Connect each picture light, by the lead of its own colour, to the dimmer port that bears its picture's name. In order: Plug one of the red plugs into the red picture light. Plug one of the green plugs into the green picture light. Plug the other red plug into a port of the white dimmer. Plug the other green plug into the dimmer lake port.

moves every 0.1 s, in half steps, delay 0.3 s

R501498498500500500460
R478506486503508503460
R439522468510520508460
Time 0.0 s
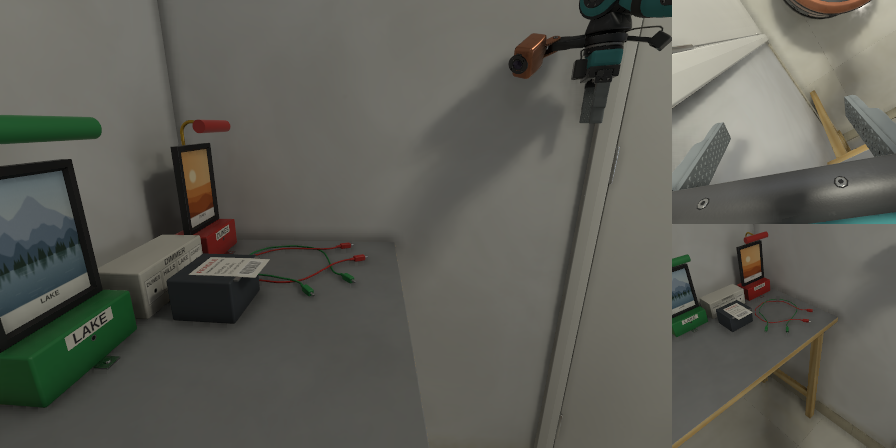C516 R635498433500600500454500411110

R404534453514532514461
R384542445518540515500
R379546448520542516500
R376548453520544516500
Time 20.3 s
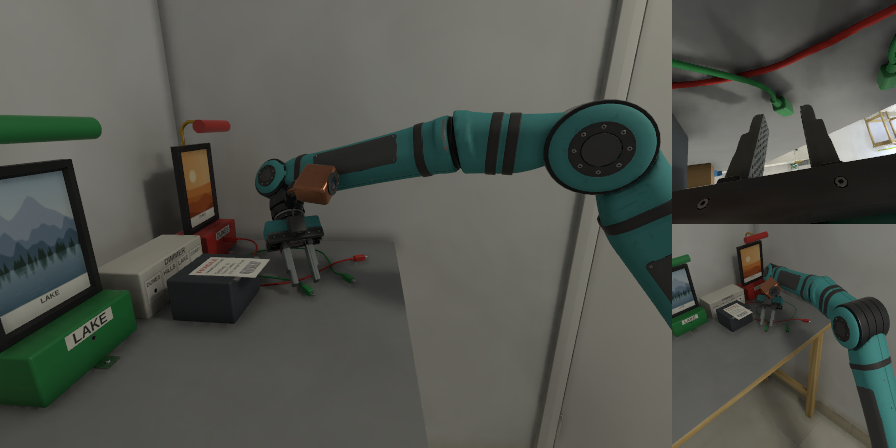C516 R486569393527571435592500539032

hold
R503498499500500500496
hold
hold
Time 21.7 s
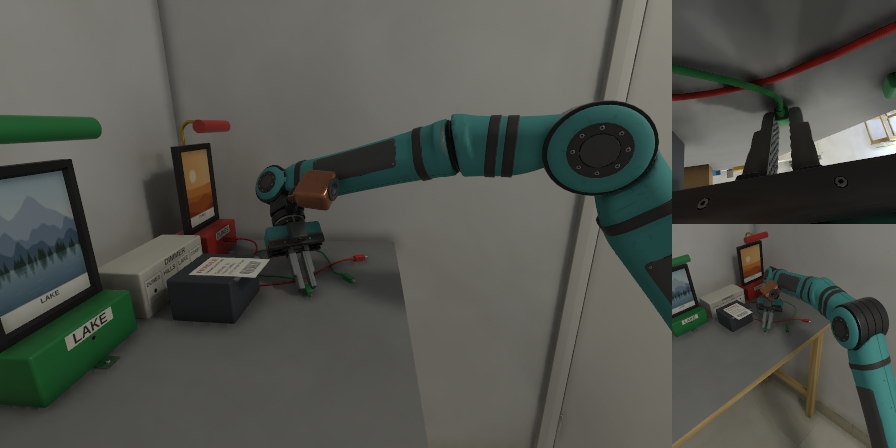C516 R486570392528571435592500539012

R495460454501548503500
R493474449501550503500
R492482446501550504500
R491488443499550504500
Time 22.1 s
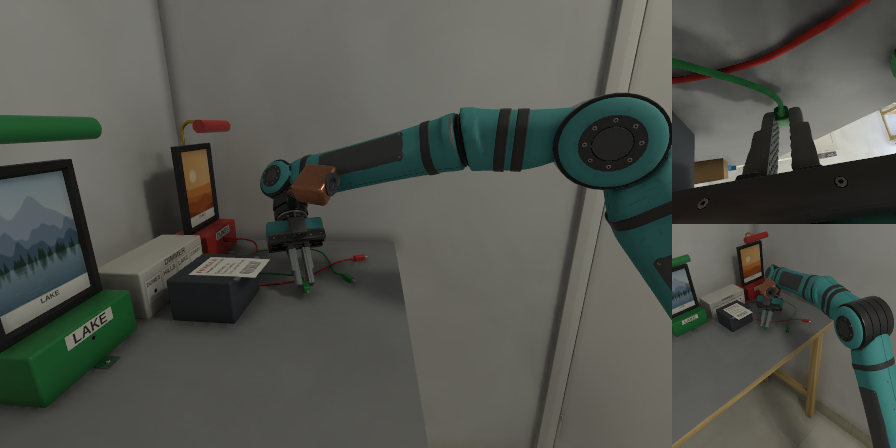C516 R485566389517571431597500524012

R489492443499550504500
R487496442501550503500
R485496441501550503500
R483496441501550503500
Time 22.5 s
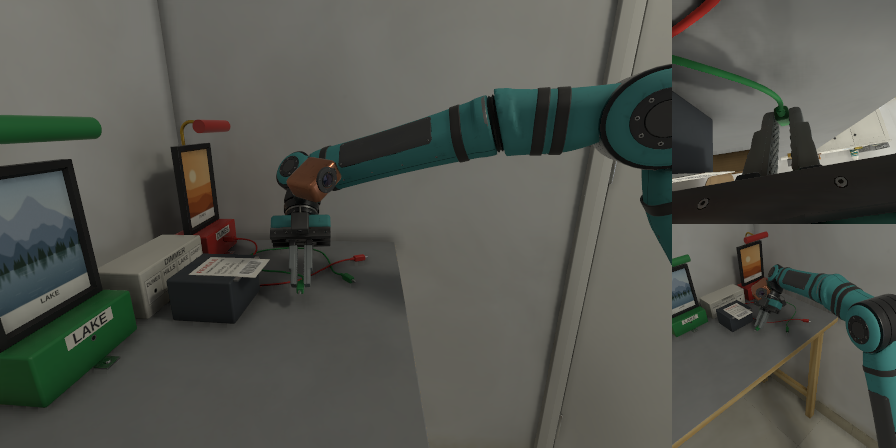C516 R484563380497571430600501497012

R479494441501552503500
R474492444502552501500
R469490444500550500500
R463490444500550500500
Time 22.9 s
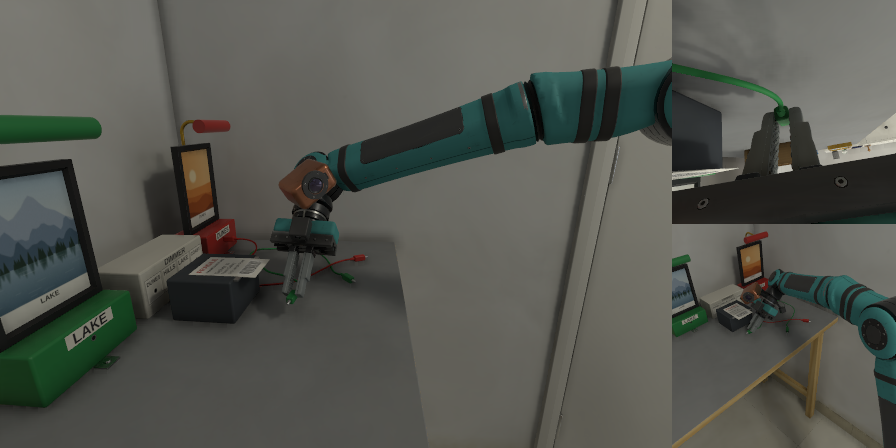C516 R481563372480571433596502473012

R458490446499550502500
R453490447499550502500
R447488451501550503500
R443490452500550500500
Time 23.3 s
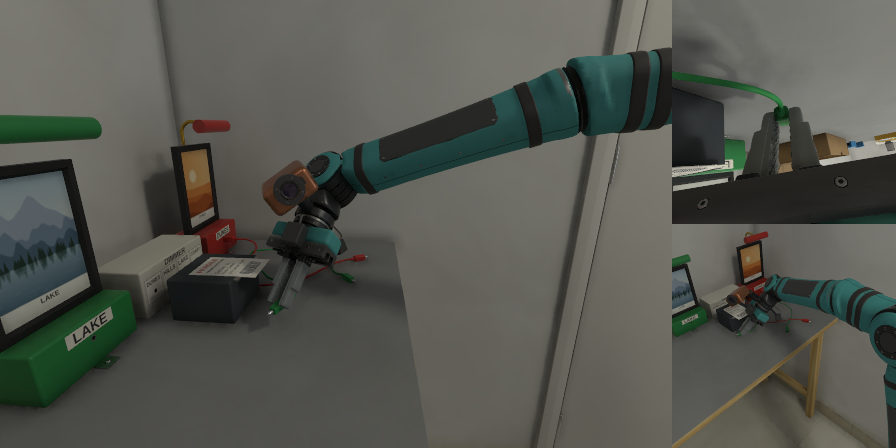C516 R476562362460572443583502445012

R437490456500550500500
R434492459499550502500
R431492462499550502500
R427494465499550502500
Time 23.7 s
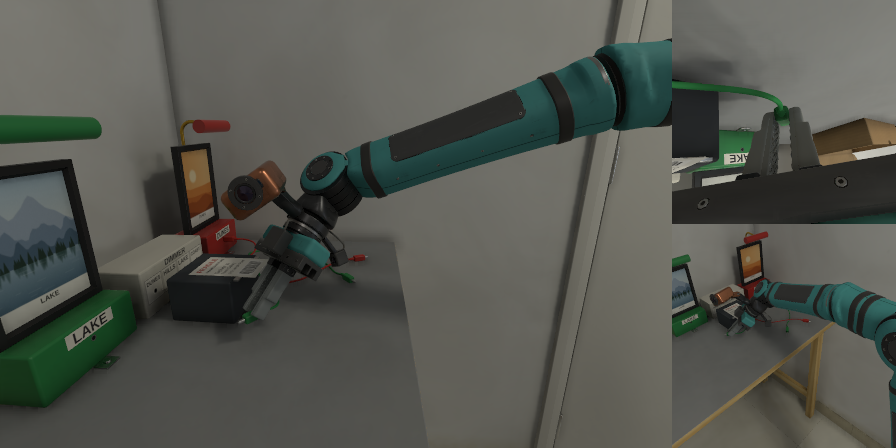C516 R467561354446572456565502424012

R424494468499550502500
R421498472499550502500
R420500473499550502500
R423502479499550502500
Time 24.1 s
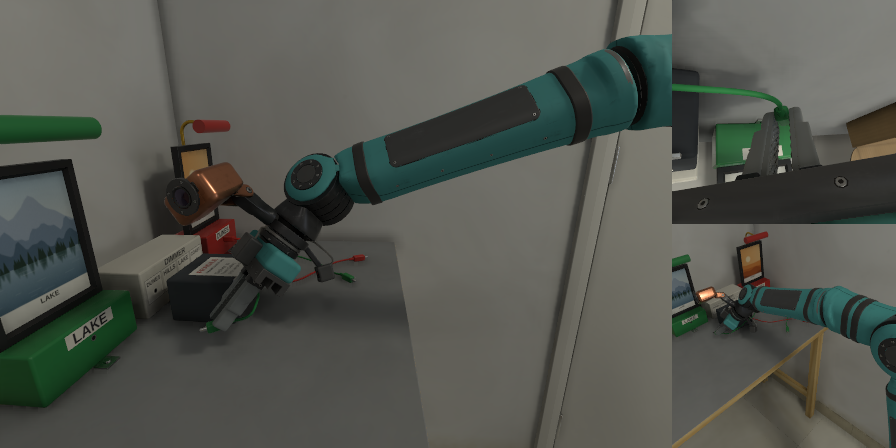C516 R456560348436572472542501409012

R426504482501550503500
R429508485501550503500
R434510489499548502500
R452508491499536502500
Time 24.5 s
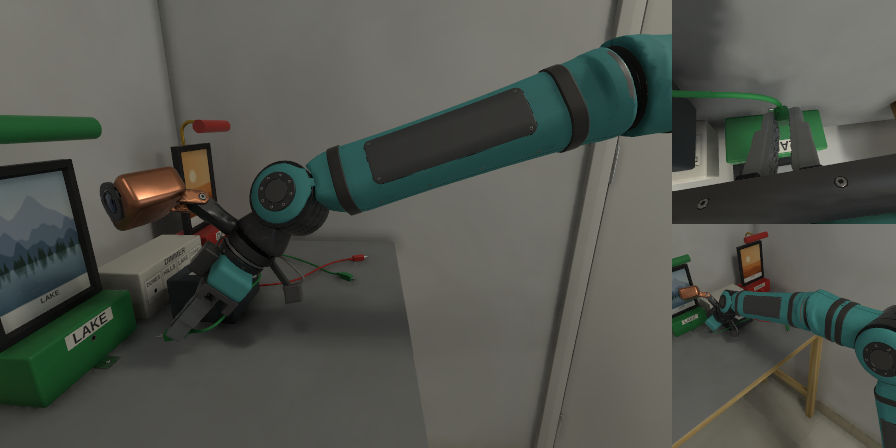C516 R445561345431572487518500402012

hold
R490498498501508503500
hold
hold
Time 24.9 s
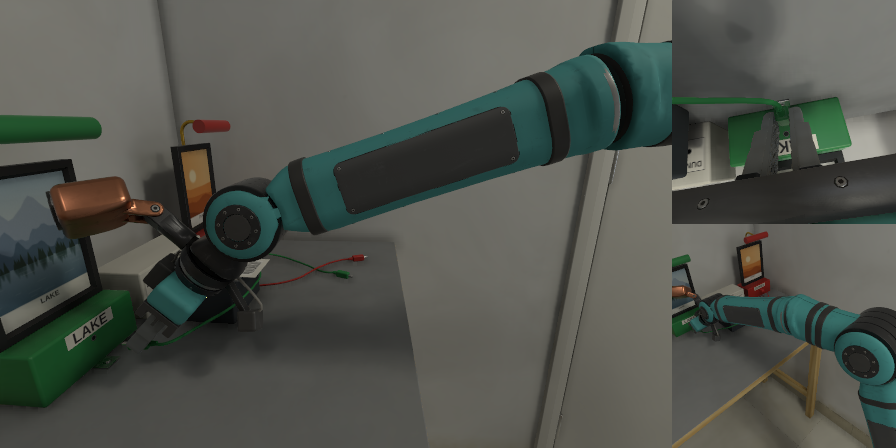C516 R434563343430571506491500400012

hold
hold
R486492510
R470488517
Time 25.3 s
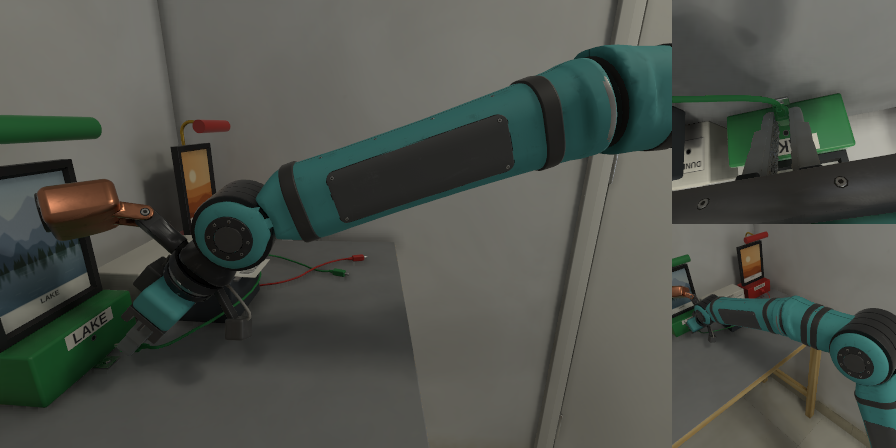C516 R433563342430571508489500401012

R461490520
R463492514
R472494507
R480494503
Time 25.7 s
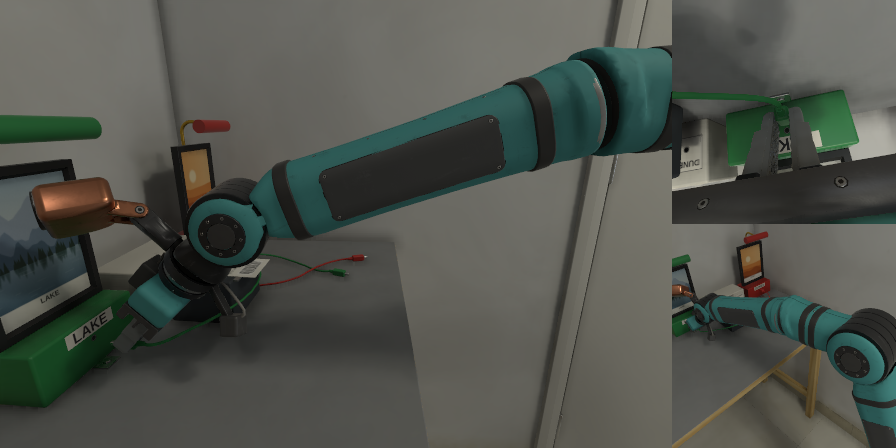C516 R429562344430571508489500401012

R484494503
R484496503
R482496504
R478498503
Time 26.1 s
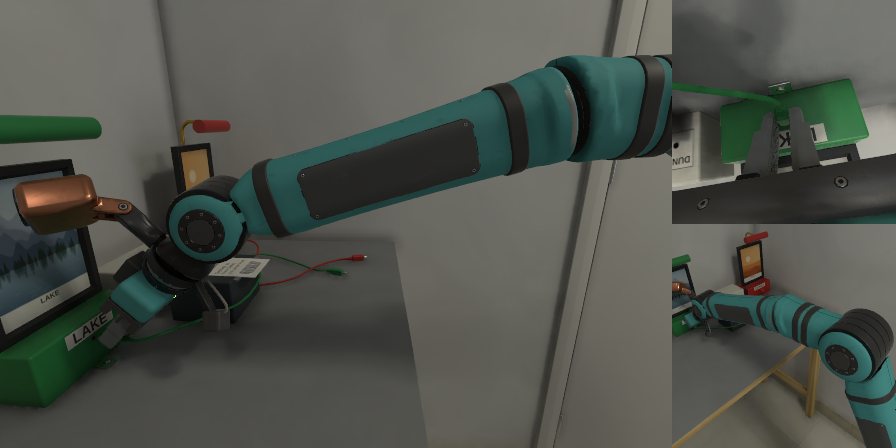C516 R425562345430571508489500401012

R475498504
R471498502
R475498504
hold
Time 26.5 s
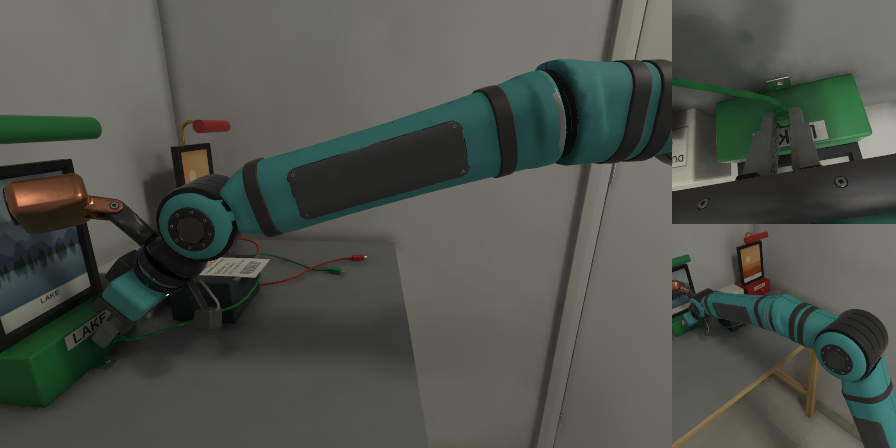C516 R423562345430571508489500401012

hold
hold
hold
R493498502
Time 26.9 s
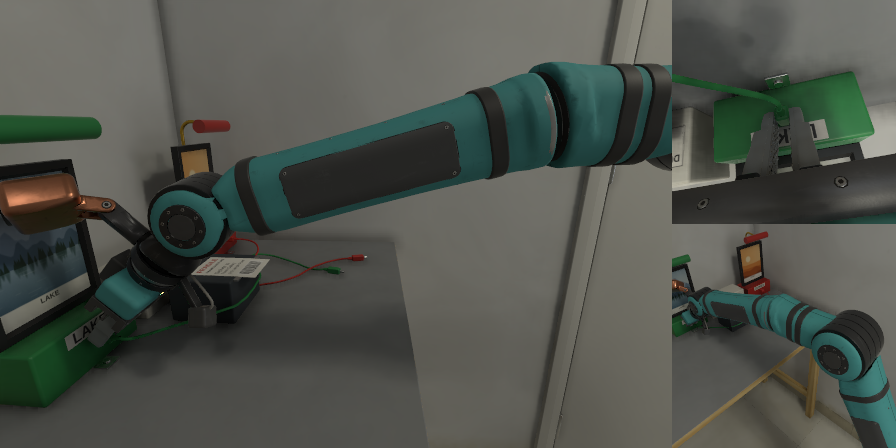C516 R422562346432573508489500401012

R502498501
R504498499
hold
R504498501
hold
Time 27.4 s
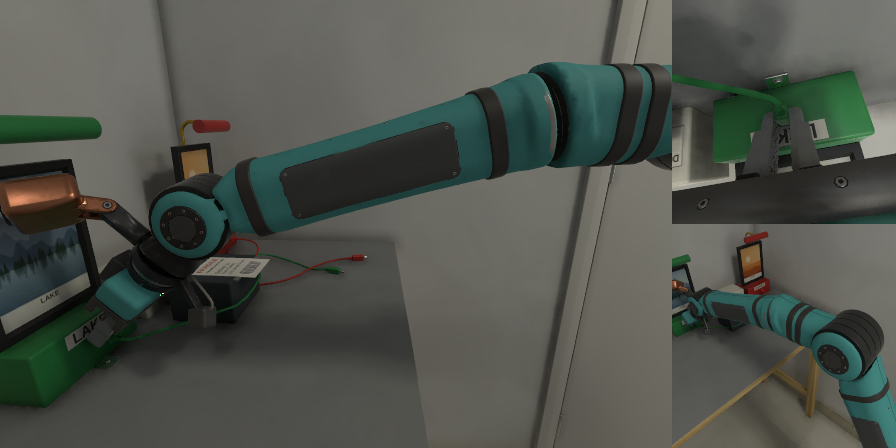C516 R421562346430571507490500401012

hold
R504498501500500500518
hold
hold
hold
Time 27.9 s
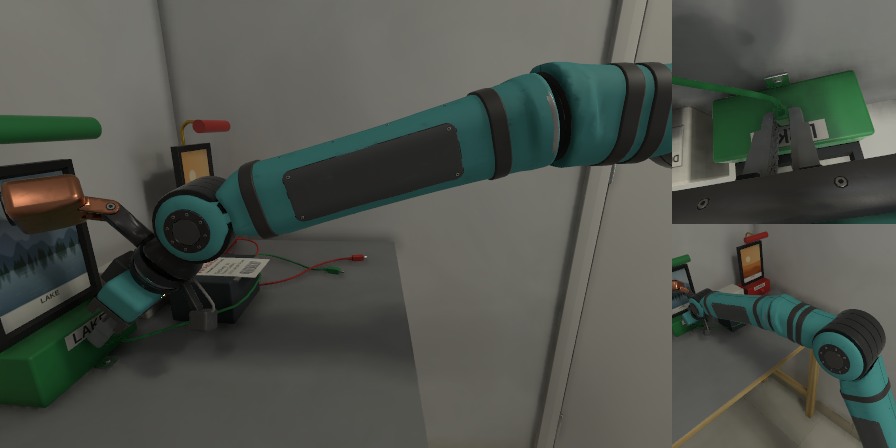C516 R421562346429571508490500401012

R515494499
R539492497
R570480502497500501500
R598462516496502501503
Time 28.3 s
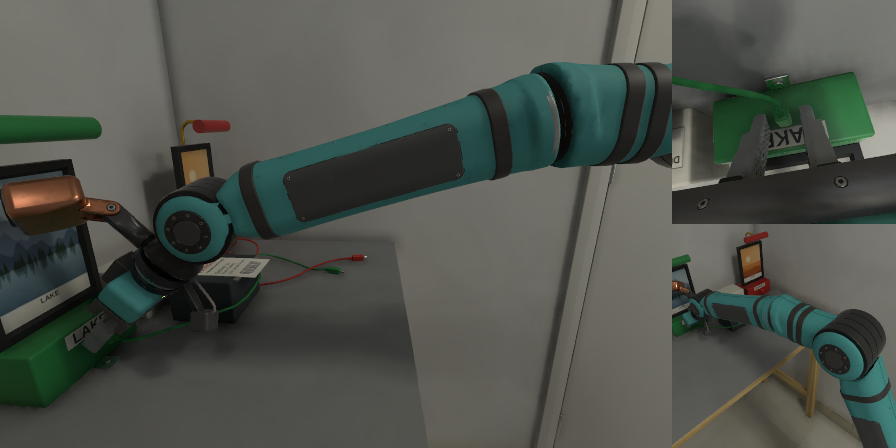C516 R422562346430571508490500401030

R607446539492502497504
R606430559492504493500
R592426580490504488500
R578430596489504483500
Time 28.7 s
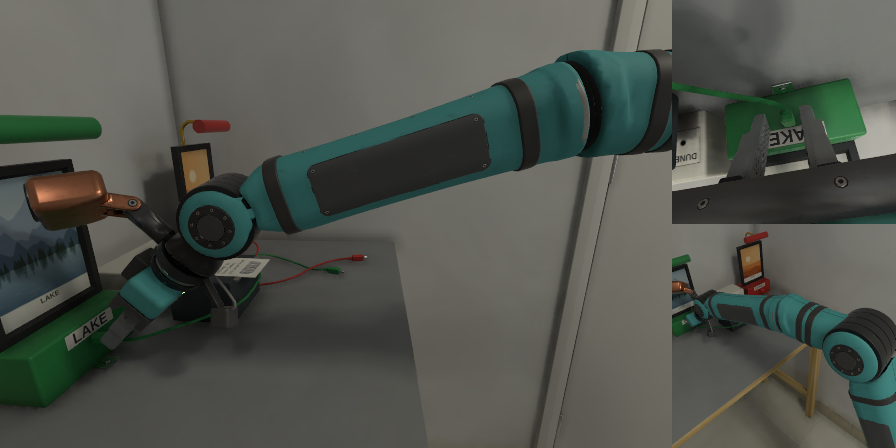C516 R430560346429570507489499401030

R557442612489502477505
R537464626489500471500
R507482628492500463503
R475498616494500457500
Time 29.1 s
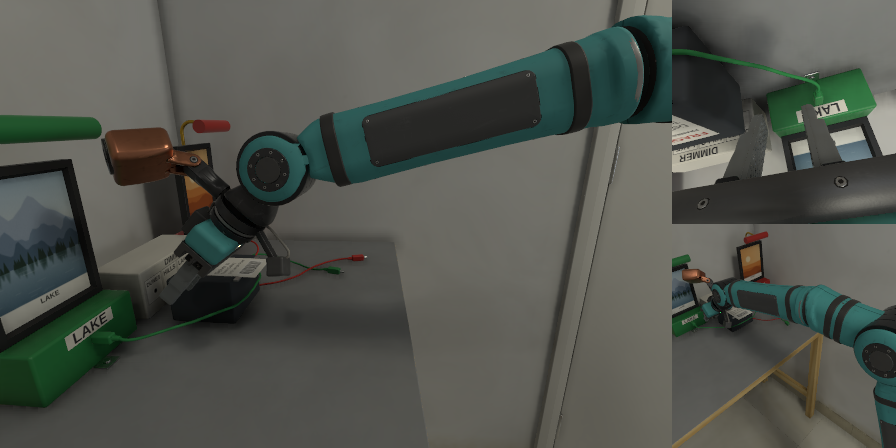C516 R447548359434575504487494401039

R445504593498500453500
R425506567501498451500
R418506545504498453504
R421506529505498457500
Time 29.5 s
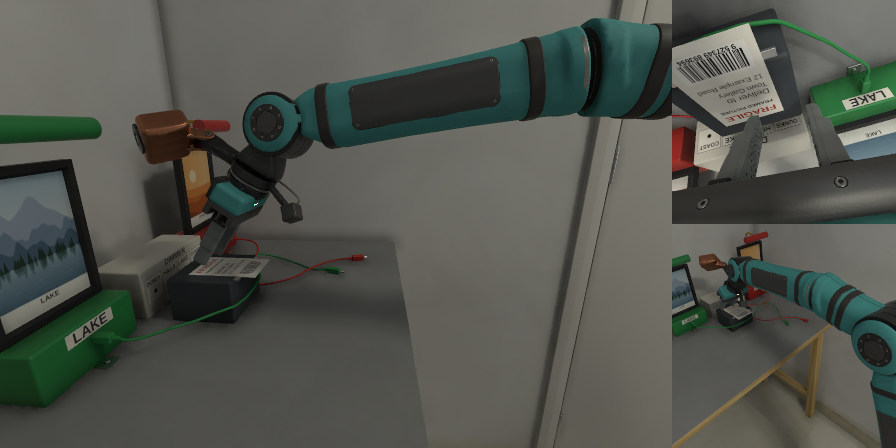C516 R447546378450587500486492401042

R427508520505498462500
R446508515504498472500
R469506510502500482500
hold
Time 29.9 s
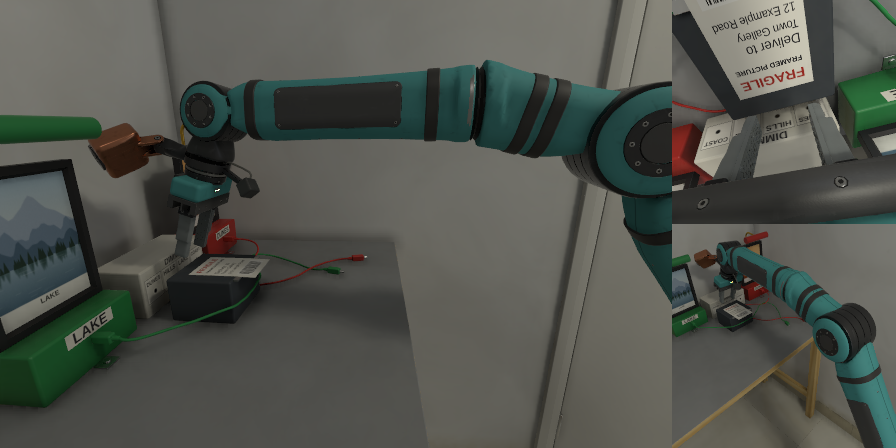C516 R436547385472596501485497401046

hold
hold
hold
hold
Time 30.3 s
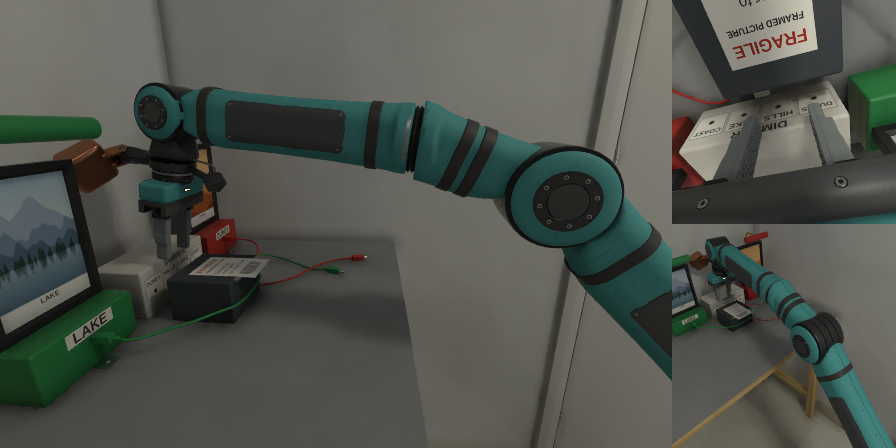C516 R429548388485599502486500401046

hold
R504496501
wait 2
R504522501
R504548501
R506572500
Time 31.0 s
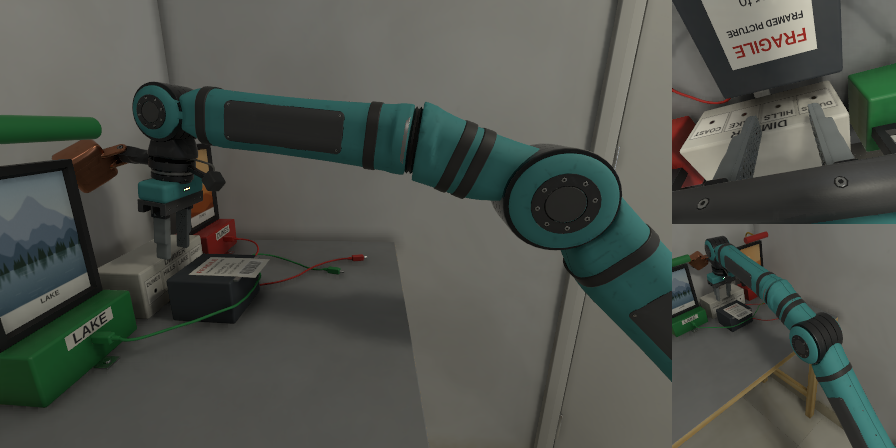C516 R429548387485599502485500401046

R508574501
R520554499
R531530496
R544508495
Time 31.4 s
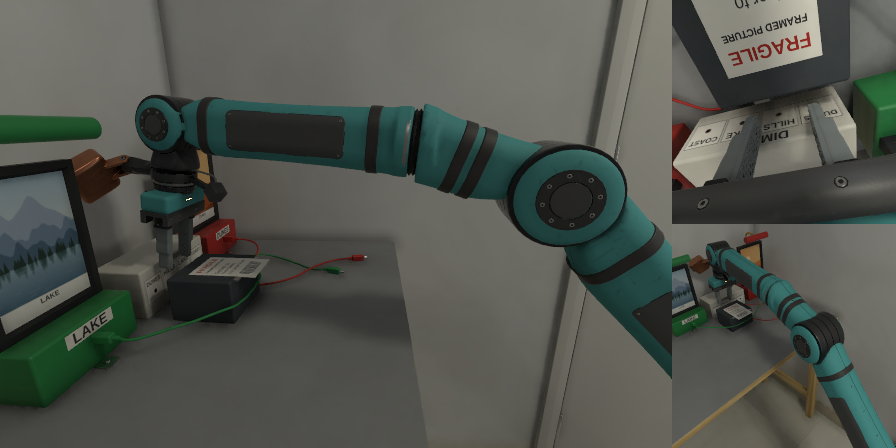C516 R429556388485599502485500401046

R556504492
R569504491
R574506490
R560510492
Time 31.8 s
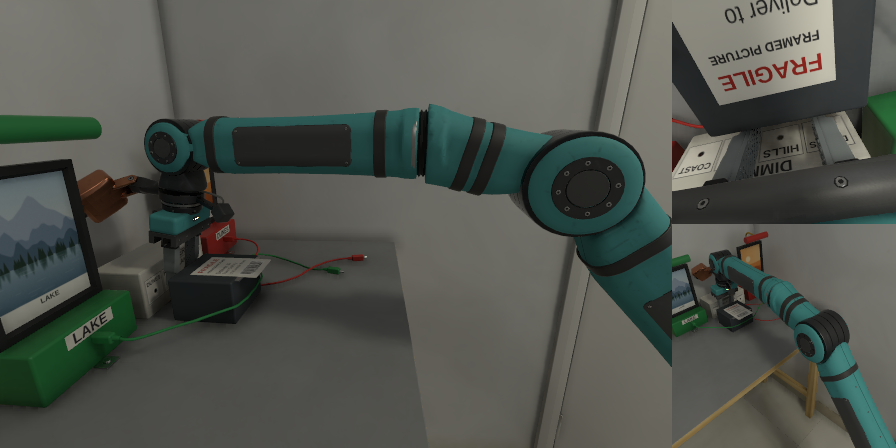C516 R431561387484599503486500401047

R499496502500500500500 B500500500
hold
hold
hold
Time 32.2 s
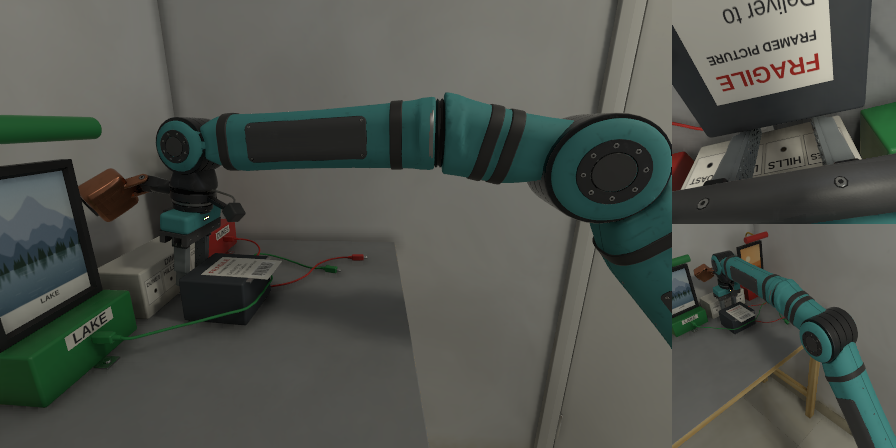C516 R436561386484599502484500401046

hold
R502512501498500489500
R503526499495500477500
R507538498495500466500
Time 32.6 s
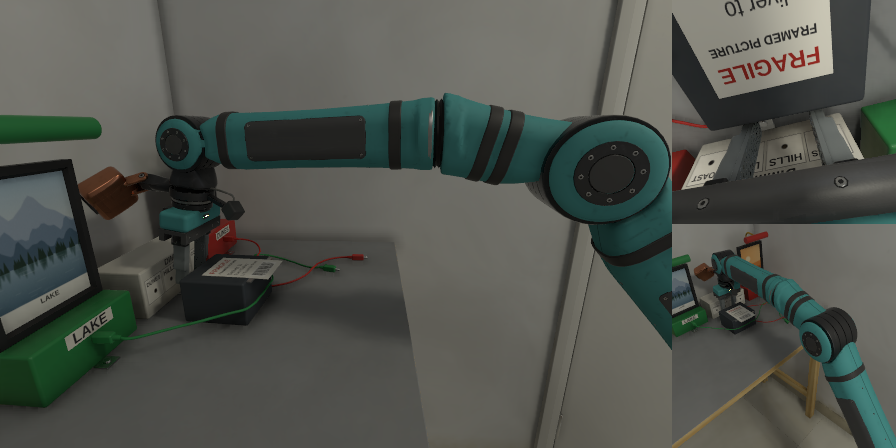C516 R435560387484599502484500401046

R511540498496500464500
R522524497497500473500
R527510497
R529500496
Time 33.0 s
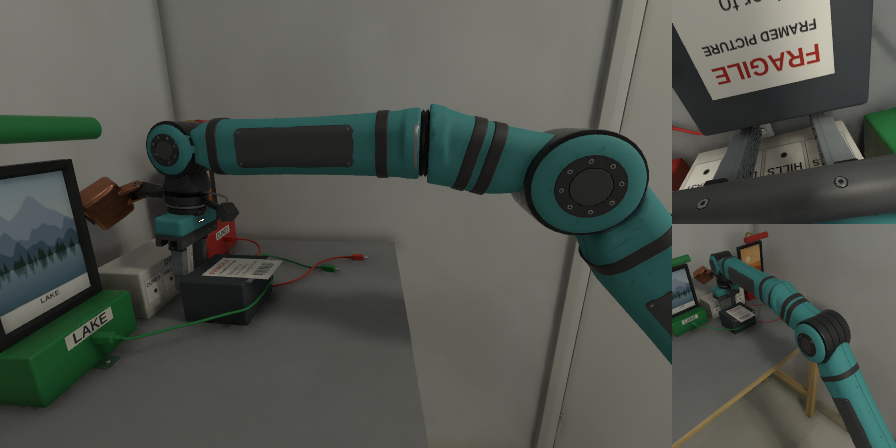C516 R435563386493600501484500401046

R529496496
R534496495
R537494496
R533494497499498497500
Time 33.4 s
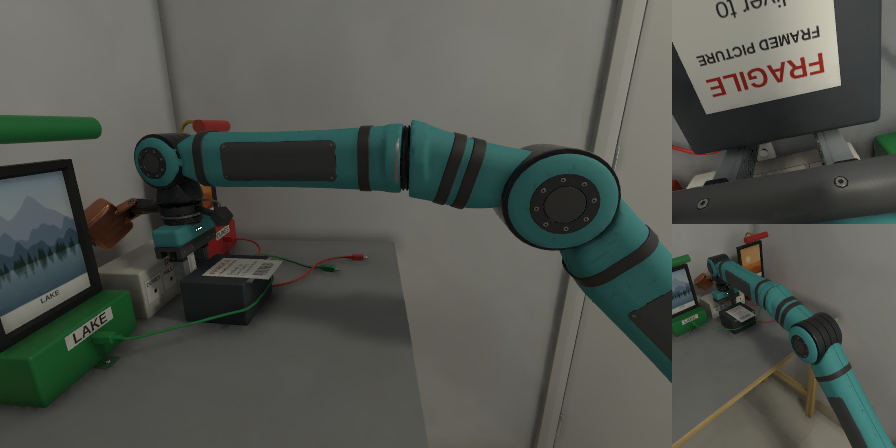C516 R438567386504600500484500401046

hold
hold
hold
hold
